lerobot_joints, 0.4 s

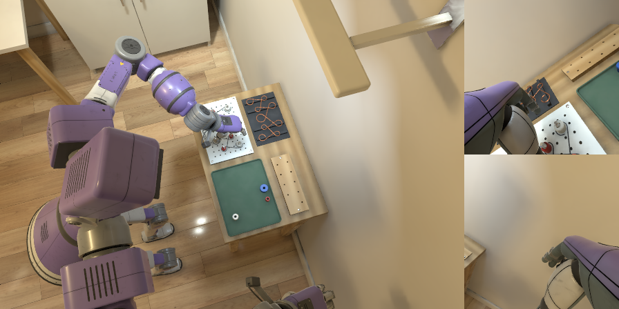R joints 21 117 20 111 102 -61 32, 473 -339 402, 0 0 -100, 100 0 0, 96, tips 15 -12 123, 21 106 124, 4 106 125, -13 107 122. L joints 87 65 -86 125 31 -64 74, 466 217 78, 0 0 -100, -100 -1 0, 57, tips 15 2 124, 15 -96 126, 6 -43 74, -10 -40 66. Torso joints 432. Base. Camera 333 -258 1298, 9 32 -94, 96 -27 0
{"right_j1.pos": 21.4, "right_j2.pos": 117.2, "right_j3.pos": 20.5, "right_j4.pos": 110.8, "right_j5.pos": 102.1, "right_j6.pos": -61.0, "right_j7.pos": 32.0, "right_grip.pos": 100, "right_thumb_x.pos": 14.9, "right_thumb_y.pos": -12.0, "right_thumb_z.pos": 123.1, "right_index_x.pos": 21.1, "right_index_y.pos": 105.6, "right_index_z.pos": 124.2, "right_middle_x.pos": 3.9, "right_middle_y.pos": 106.3, "right_middle_z.pos": 125.3, "right_ring_x.pos": -12.5, "right_ring_y.pos": 106.7, "right_ring_z.pos": 121.6, "left_j1.pos": 86.7, "left_j2.pos": 65.3, "left_j3.pos": -86.1, "left_j4.pos": 124.5, "left_j5.pos": 30.5, "left_j6.pos": -64.0, "left_j7.pos": 74.0, "left_grip.pos": 59, "left_thumb_x.pos": 15.2, "left_thumb_y.pos": 2.3, "left_thumb_z.pos": 124.2, "left_index_x.pos": 15.4, "left_index_y.pos": -96.2, "left_index_z.pos": 126.2, "left_middle_x.pos": 6.1, "left_middle_y.pos": -43.4, "left_middle_z.pos": 74.2, "left_ring_x.pos": -9.8, "left_ring_y.pos": -40.5, "left_ring_z.pos": 66.2, "t1.pos": 432.0, "forward.pos": 0.0, "left.pos": 0.0, "turn_left.pos": 0.0}

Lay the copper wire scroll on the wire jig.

{"right_j1.pos": 21.2, "right_j2.pos": 117.2, "right_j3.pos": 20.4, "right_j4.pos": 110.8, "right_j5.pos": 102.0, "right_j6.pos": -60.9, "right_j7.pos": 32.1, "right_grip.pos": 100, "right_thumb_x.pos": 14.9, "right_thumb_y.pos": -12.0, "right_thumb_z.pos": 123.1, "right_index_x.pos": 21.1, "right_index_y.pos": 105.6, "right_index_z.pos": 124.3, "right_middle_x.pos": 3.9, "right_middle_y.pos": 106.3, "right_middle_z.pos": 125.3, "right_ring_x.pos": -12.6, "right_ring_y.pos": 106.7, "right_ring_z.pos": 121.6, "left_j1.pos": 89.9, "left_j2.pos": 63.1, "left_j3.pos": -87.4, "left_j4.pos": 114.0, "left_j5.pos": 35.5, "left_j6.pos": -57.4, "left_j7.pos": 68.0, "left_grip.pos": 34, "left_thumb_x.pos": 16.2, "left_thumb_y.pos": -15.5, "left_thumb_z.pos": 109.7, "left_index_x.pos": 15.3, "left_index_y.pos": -79.4, "left_index_z.pos": 111.7, "left_middle_x.pos": 6.1, "left_middle_y.pos": -43.5, "left_middle_z.pos": 73.7, "left_ring_x.pos": -9.9, "left_ring_y.pos": -40.4, "left_ring_z.pos": 65.5, "t1.pos": 432.8, "forward.pos": 0.0, "left.pos": 0.0, "turn_left.pos": 0.0}
